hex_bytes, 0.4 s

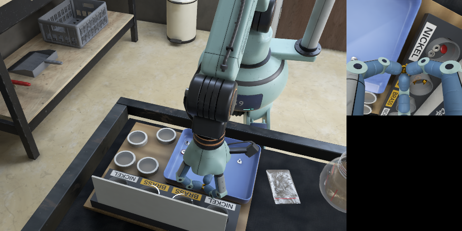R 69 610 454, 1 100 0, -45 0 -89, 9, tips 0 -13 132, 10 6 132, -11 6 132. Base. Camera 668, 0 66 75, 100 0 0

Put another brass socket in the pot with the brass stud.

6BCA2B8327FE80367AFFF80080080080080080080F7F47ED800800800
